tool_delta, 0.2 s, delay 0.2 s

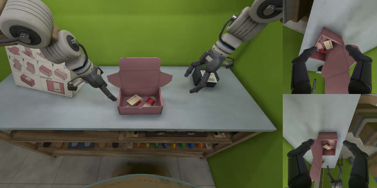R 207 340 347, -35 94 1, -3 -1 -100, 81, tips 0 -53 146, 0 45 147. L -136 368 320, 28 94 19, -56 0 83, 81, tips 0 52 146, 0 -45 147. Base. Head 0 50. Camera 532, 0 77 64, 100 0 0

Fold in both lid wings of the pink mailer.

R481481502500500499471t500513500i500481500 L496523482507501518471t500487500i500519500 B500500500
